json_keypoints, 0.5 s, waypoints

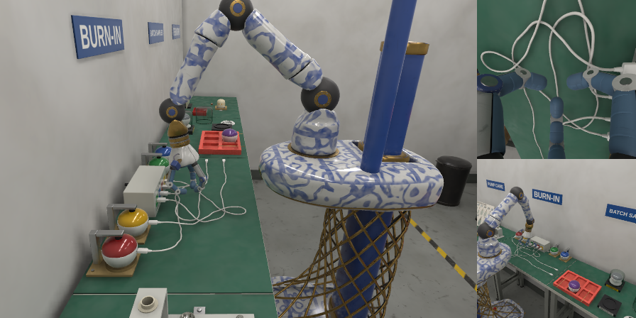R 438 59 67, -22 10 -97, 78 -58 -24, 28, tips 0 -22 132, 20 11 133, -19 11 133. Base. Camera 349 953 535, -5 -93 -37, -100 4 4
{"arm": {"points": [464.4, 47.1, 183.6, 419.5, 73.3, 72.8, 457.4, 45.4, 61.4], "thumb": [0.0, -21.6, 132.5], "index": [19.6, 11.2, 132.6], "middle": [-19.2, 11.5, 132.5]}, "base": [0.0, 0.0, 0.000]}

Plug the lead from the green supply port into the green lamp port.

{"arm": {"points": [411.6, -140.0, 177.8, 389.0, -105.6, 62.5, 409.3, -148.8, 55.7], "thumb": [0.0, -21.7, 132.8], "index": [20.0, 11.5, 132.9], "middle": [-19.7, 11.1, 132.9]}, "base": [0.1, 0.0, 0.000]}
